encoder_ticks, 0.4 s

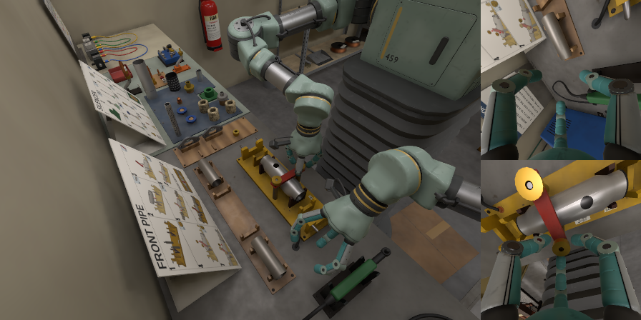R joints 85 19 -103 115 108 -95 -91, 400 -44 115, 0 0 -100, -79 -61 0, 37, tips 0 -27 147, 23 13 146, -23 13 147. L joints 79 45 -92 119 69 -86 108, 566 172 166, 57 -7 -82, -82 -5 -57, 68, tips 0 42 147, 36 -21 147, -36 -21 147. Torso joints 485. Base. Camera 764 255 687, -30 -57 -76, -84 53 -7
3020,2268,881,3362,3277,963,1013,37,0,-27,147,23,13,146,-23,13,147,2947,2563,997,3399,2830,1072,3275,68,0,42,147,36,-21,147,-36,-21,147,485,0,0,2048

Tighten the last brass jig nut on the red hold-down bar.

2955,2278,958,3362,3291,863,368,28,0,-21,147,19,11,146,-19,11,147,2946,2563,997,3399,2829,1073,3275,68,0,42,147,37,-21,147,-37,-21,147,486,0,0,2048
